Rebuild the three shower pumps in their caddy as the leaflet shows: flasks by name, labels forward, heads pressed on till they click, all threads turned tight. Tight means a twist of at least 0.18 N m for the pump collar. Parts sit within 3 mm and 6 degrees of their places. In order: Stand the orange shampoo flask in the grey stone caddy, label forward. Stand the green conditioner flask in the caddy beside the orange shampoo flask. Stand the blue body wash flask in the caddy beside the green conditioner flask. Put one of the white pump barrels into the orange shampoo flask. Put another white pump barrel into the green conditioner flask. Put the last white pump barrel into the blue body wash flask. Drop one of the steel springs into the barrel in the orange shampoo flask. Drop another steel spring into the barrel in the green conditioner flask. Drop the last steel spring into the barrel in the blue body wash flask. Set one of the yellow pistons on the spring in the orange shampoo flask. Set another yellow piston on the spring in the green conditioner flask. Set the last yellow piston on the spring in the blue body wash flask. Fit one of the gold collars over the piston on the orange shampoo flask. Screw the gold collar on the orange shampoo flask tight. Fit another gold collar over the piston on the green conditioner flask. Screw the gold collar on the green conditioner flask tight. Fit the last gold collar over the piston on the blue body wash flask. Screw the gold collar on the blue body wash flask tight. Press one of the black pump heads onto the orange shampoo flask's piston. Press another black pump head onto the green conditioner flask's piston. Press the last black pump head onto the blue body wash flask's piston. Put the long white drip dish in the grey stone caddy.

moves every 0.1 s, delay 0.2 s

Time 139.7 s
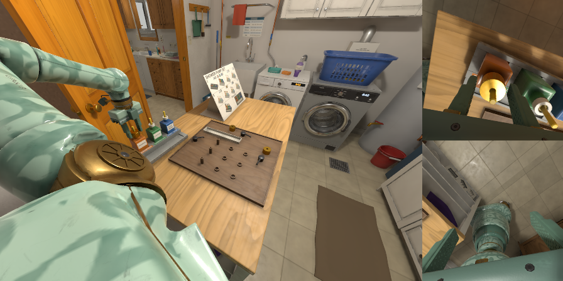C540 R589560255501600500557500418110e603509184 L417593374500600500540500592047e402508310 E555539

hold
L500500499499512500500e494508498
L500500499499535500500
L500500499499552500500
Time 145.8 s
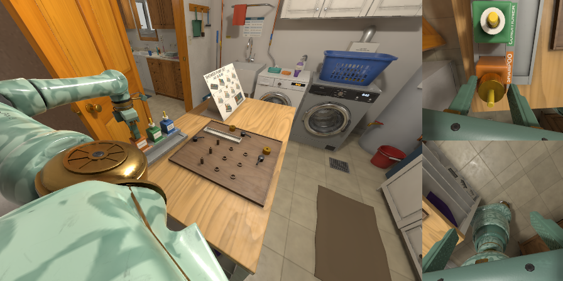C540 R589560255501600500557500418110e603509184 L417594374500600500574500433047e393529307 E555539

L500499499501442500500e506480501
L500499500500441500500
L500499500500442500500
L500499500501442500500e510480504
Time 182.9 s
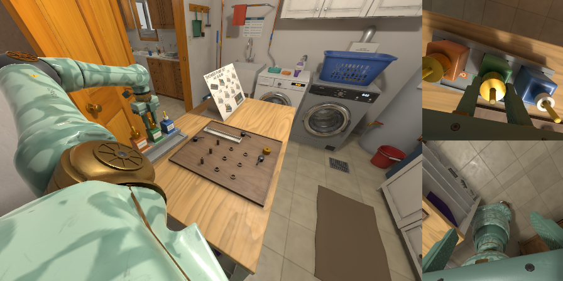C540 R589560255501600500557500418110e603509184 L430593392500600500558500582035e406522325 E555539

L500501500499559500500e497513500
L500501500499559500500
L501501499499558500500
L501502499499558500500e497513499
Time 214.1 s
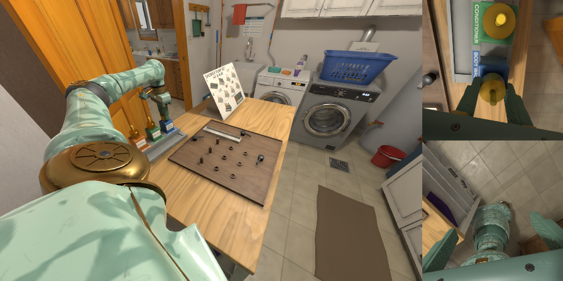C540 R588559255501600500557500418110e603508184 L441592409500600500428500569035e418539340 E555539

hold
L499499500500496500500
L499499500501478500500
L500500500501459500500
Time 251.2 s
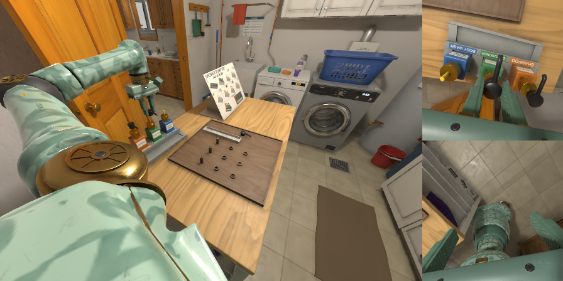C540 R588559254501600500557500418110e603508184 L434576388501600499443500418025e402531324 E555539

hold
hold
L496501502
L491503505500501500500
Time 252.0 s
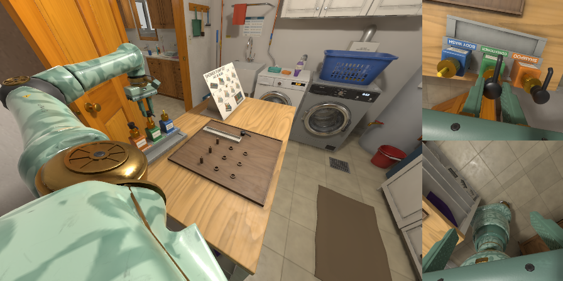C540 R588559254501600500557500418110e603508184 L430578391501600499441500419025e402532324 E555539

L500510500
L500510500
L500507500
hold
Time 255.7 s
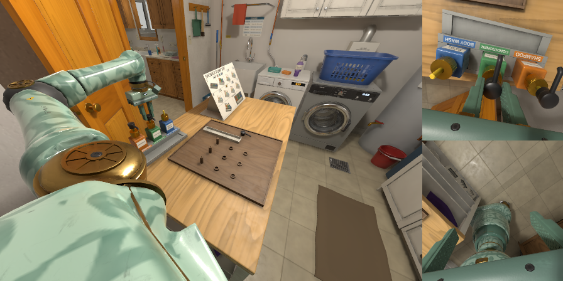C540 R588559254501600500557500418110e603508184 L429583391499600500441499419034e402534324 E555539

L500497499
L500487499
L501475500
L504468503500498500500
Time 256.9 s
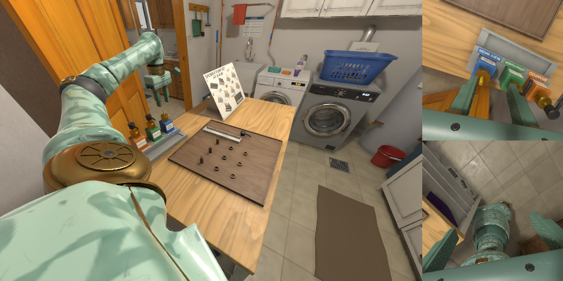C540 R588559254501600500557500418110e603508184 L448572404500600499463499407045e417535339 E555539

L538530525501486500500
L533537523501487500500
L528542520501489500500
L521547515502492500500
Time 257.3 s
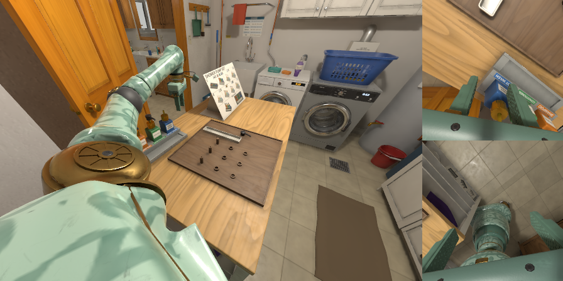C540 R588559254501600500557500418110e603508184 L464583414500600499484499401045e435545349 E555539

L514548511502495501500
L507541506501497501500
L503531503501499500500
L500517502
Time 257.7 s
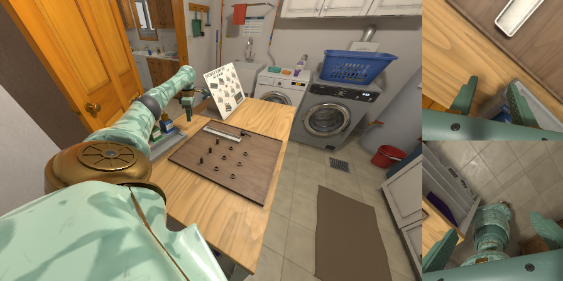C540 R588559254501600500557500418110e603508184 L472602420500600499496499400045e447553352 E555539

L499505501
hold
hold
B500500499
B498501492
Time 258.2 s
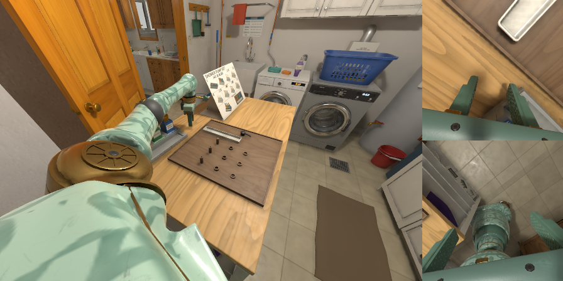C540 R588559254501600500557500418110e603508184 L473609421500600500496500400045e449556352 E555539

B494504479
B489507462
B486509448
B483511437
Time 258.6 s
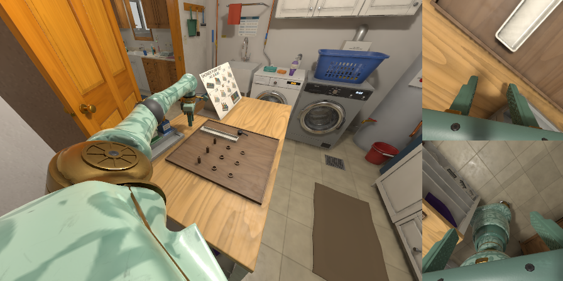C540 R588559254501600500557500418110e604508185 L472609421500600500496500400045e447556351 E555539

B481513430
B480514426
B480514427
B481512431
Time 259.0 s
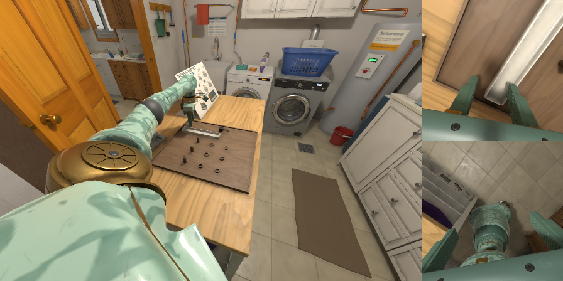C540 R588559254501600500557500418110e605508187 L473609421500600500496500400045e446556351 E555539

B483511439
B487509450
L500500500 B491506464
B495503480
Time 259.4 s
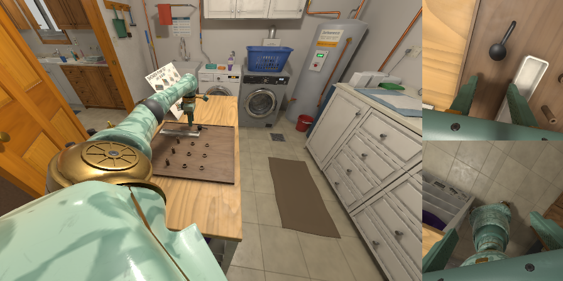C540 R588559255501600501557500418110e604508186 L473609421500600500496500400045e447556352 E555539

hold
hold
hold
L500507500 B500500499
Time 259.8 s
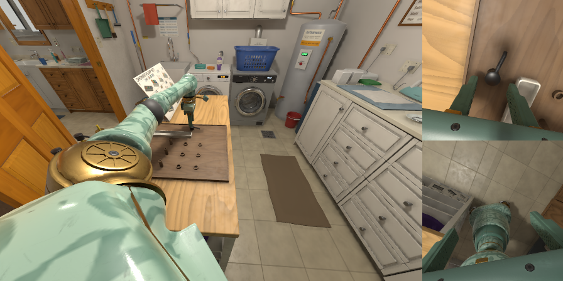C540 R588559255501600501557500418110e603508184 L473609421500600500496500400045e449556352 E555539

L501514499
L501520499
L501520500
L500513500
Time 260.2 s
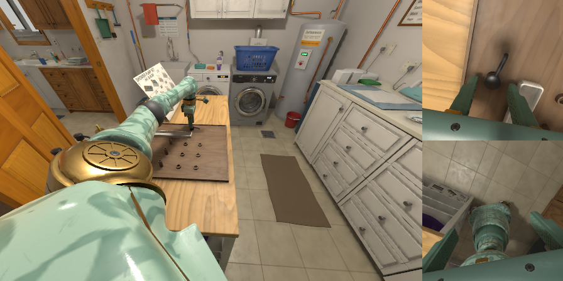C540 R588559255501600500557500418110e603508184 L473613421500600500496500400045e449557352 E555539

hold
hold
L500499500500500500460
L500500500500500500460
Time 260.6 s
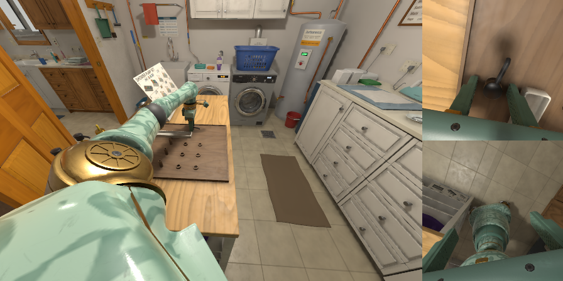C540 R588559254501600500557500418110e603508184 L473617421500600500496500400045e450559352 E555539

L500500499500500500461
hold
hold
hold
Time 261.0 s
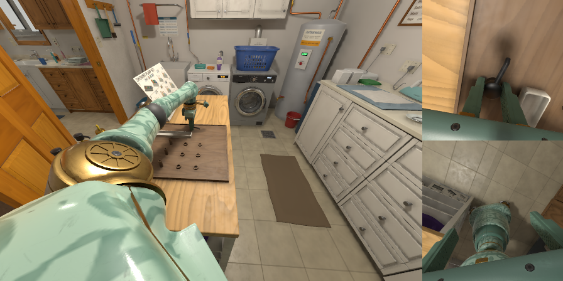C540 R588559254501600500557500418110e603508184 L473617421500600500496500400025e451559352 E555539

L498486499
L495472498
L486461493
L476458487500499500500
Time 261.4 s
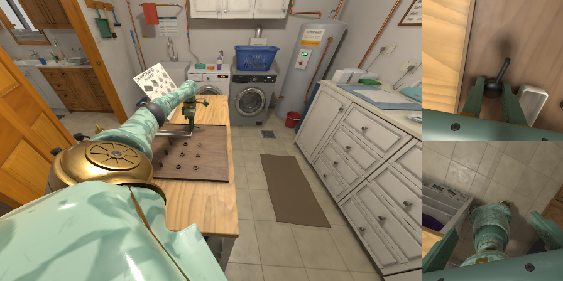C540 R588559254501600500557500418110e603508183 L472614420500600500496500400025e450558351 E555539

L466460482499498500500
L461464480499498499500
L457468478499498499500
L455470476499498500500
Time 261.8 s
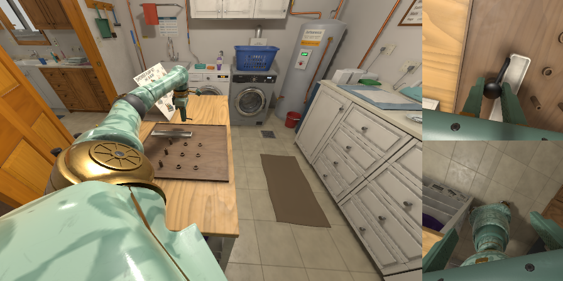C540 R588559254501600500557500418110e603508184 L462598415500600500498500400025e436551349 E555539

L453472475499498500500
L452474474499498499500e466459470
L452476474499498499500e470468468
L451478474500498500500
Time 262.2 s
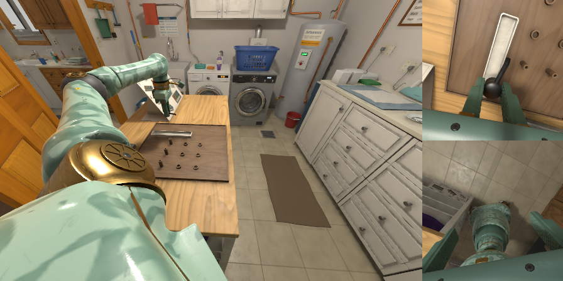C540 R588559254501600500557500418110e603508184 L444586406499600500500500400025e418534340 E555539

L451479475500498500500
L450479474499498500500
L450481474499497500500
L450483474
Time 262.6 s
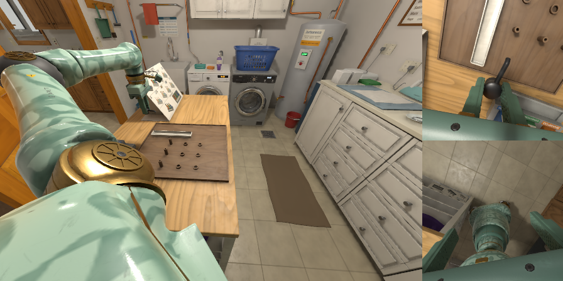C540 R588559254501600500557500418110e603508184 L424577396500600501503501400025e407522326 E555539

L450486474500498500500
L450489474499498500500
L452496474499498500500
L456503477500498500500
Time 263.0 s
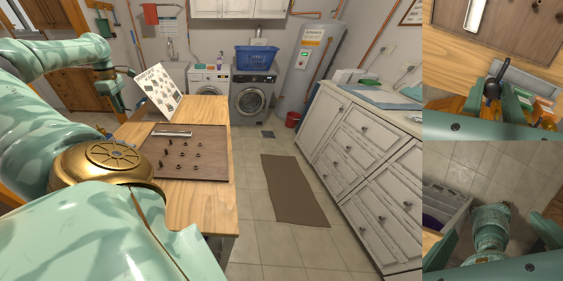C540 R588559254501600500557500418110e603508184 L403570385500600501506501400025e400516314 E555539

L468512483
L480517490500499501500
L492515496
L497510498
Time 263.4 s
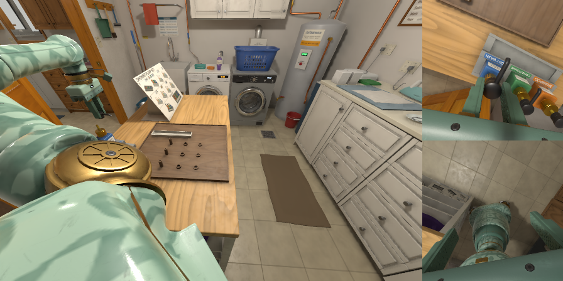C540 R588559255501600500557500418110e603508184 L387573377501600500508500400025e395518305 E555539

hold
hold
hold
hold
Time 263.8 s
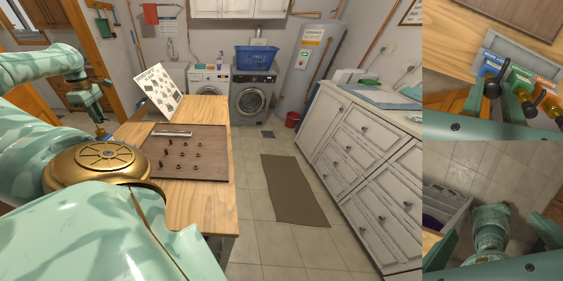C540 R588559254501600500557500418110e603508184 L386576376500600500508500400025e394520304 E555539

L494501500
L488503500499499500500
L484504499
L485504499e498509502
L491506499
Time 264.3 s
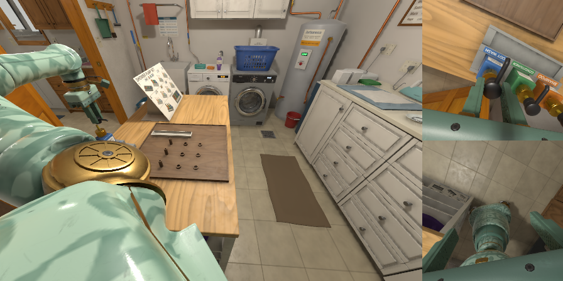C540 R588559254501600500557500418110e603508184 L383577376500600499509499400025e394521304 E555539

L496508500
L500510500
L500510500
L500508500
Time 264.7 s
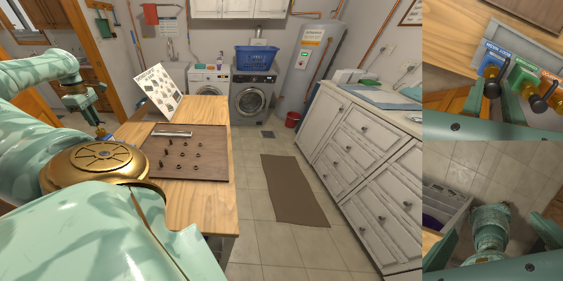C540 R588559255501600500557500418110e603508184 L379580376500600499509499400025e393524305 E555539

hold
L500506501
hold
hold
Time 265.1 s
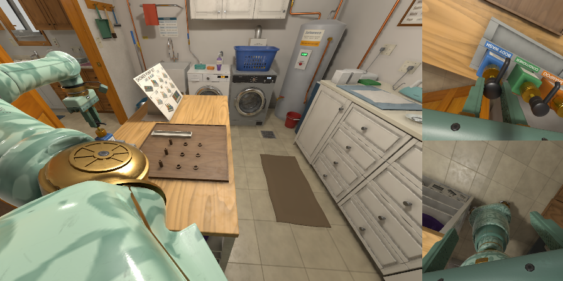C540 R588559255501600501557500418110e603508184 L379581377500600500509500400025e393525305 E555539

L499510500
L499515501
L499514501
hold
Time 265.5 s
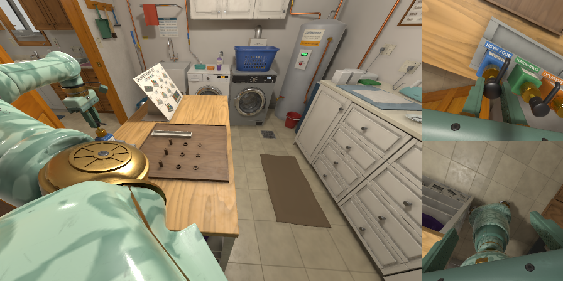C540 R588559255501600501557500418110e603508184 L379582376500600500510500400025e392525306 E555539

hold
L499513502
hold
L499514502
L499515502
hold
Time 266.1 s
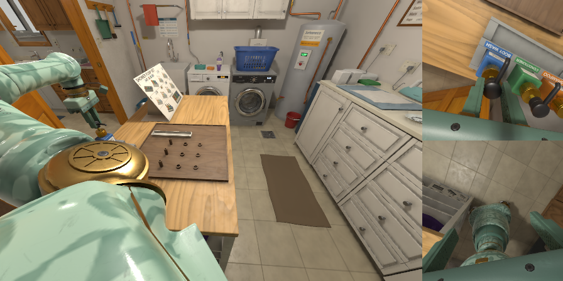C540 R588559255501600501557500418110e602508185 L379582377499600500510500400025e392525306 E555539

hold
hold
L500505501500500500500
L500498501500500501500
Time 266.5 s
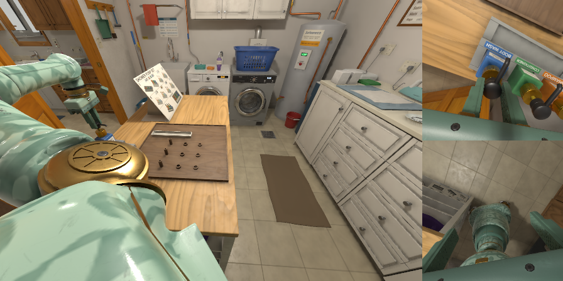C540 R588559255501600501557500418110e602508184 L379583377500600500510500400025e392526306 E555539

L500493500
L500489500
L500490499
hold
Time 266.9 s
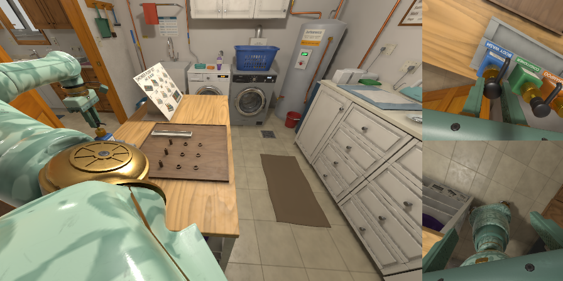C540 R588559254501600500557500418110e603508183 L379581376499600500510500400025e393524304 E555539

hold
hold
hold
L500503500
L501507500
